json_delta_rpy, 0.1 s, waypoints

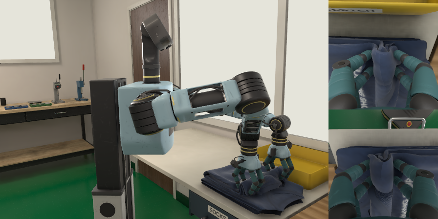R 408 20 68, 0 -1 -100, -62 79 0, 36, tips 18 -27 131, 19 26 131, -19 25 131, -19 -25 131. L 561 142 68, 1 -1 -100, 62 -78 1, 36, tips 19 26 131, 19 -25 131, -19 -24 131, -19 26 131. Base. Camera 176 -928 532, -8 98 -16, 100 8 -3

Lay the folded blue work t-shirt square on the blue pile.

{"right": {"position": {"x": 2.4, "y": -2.6, "z": 0.2}, "rotation": {"roll": 0.6, "pitch": 0.0, "yaw": 0.1}, "grip": 0.50, "thumb": {"thumb_x": 0.0, "thumb_y": -8.0, "thumb_z": 0.0}, "index": {"index_x": 0.0, "index_y": 9.0, "index_z": 0.0}, "middle": {"middle_x": 0.0, "middle_y": 10.0, "middle_z": 0.0}, "ring": {"ring_x": 0.0, "ring_y": -12.0, "ring_z": -0.5}}, "left": {"position": {"x": 2.4, "y": -3.5, "z": 0.1}, "rotation": {"roll": 0.2, "pitch": 0.0, "yaw": -0.1}, "grip": 0.50, "thumb": {"thumb_x": 0.0, "thumb_y": 9.0, "thumb_z": 0.0}, "index": {"index_x": 0.0, "index_y": -9.0, "index_z": 0.0}, "middle": {"middle_x": 0.0, "middle_y": -11.0, "middle_z": 0.0}, "ring": {"ring_x": 0.0, "ring_y": 11.0, "ring_z": 0.0}}, "base": {"forward": 0.0, "left": -0.2, "turn_left": 0.0}}
